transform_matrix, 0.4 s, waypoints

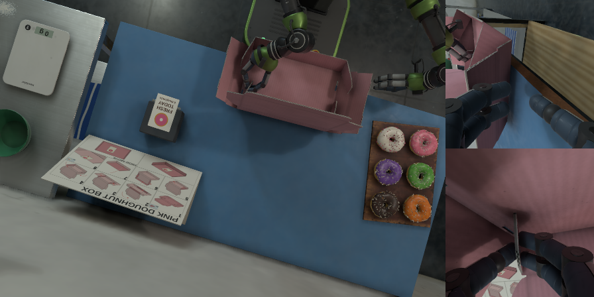R 516 -138 38, 74 -18 -64, 24 97 1, 0, tips 0 -8 144, 12 5 146, -12 5 146. L 391 284 54, 24 -82 -52, -2 53 -85, 19, tips 0 19 145, 12 -17 146, -12 -17 146. Base. Camera 793 -157 1377, -3 -1 -100, -28 96 0
right matrix: -0.623 0.239 0.745 0.516 0.159 0.971 -0.179 -0.138 -0.766 0.007 -0.643 0.038; gripper: 0.000; thumb: 0.000 -0.008 0.144; index: 0.012 0.005 0.146; middle: -0.012 0.005 0.146
left matrix: -0.972 -0.019 0.235 0.391 -0.210 0.528 -0.823 0.284 -0.108 -0.849 -0.518 0.054; gripper: 0.019; thumb: 0.000 0.019 0.145; index: 0.012 -0.017 0.146; middle: -0.012 -0.017 0.146
base: 0.000 0.000 0.000

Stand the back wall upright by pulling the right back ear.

right matrix: -0.638 0.238 0.732 0.515 0.156 0.971 -0.180 -0.140 -0.754 -0.001 -0.657 0.028; thumb: 0.000 0.016 0.129; index: 0.012 -0.017 0.134; middle: -0.012 -0.015 0.135
left matrix: -0.972 -0.021 0.234 0.393 -0.210 0.529 -0.822 0.269 -0.107 -0.848 -0.519 0.056; gripper: 0.020; index: 0.012 -0.018 0.146; middle: -0.012 -0.018 0.146
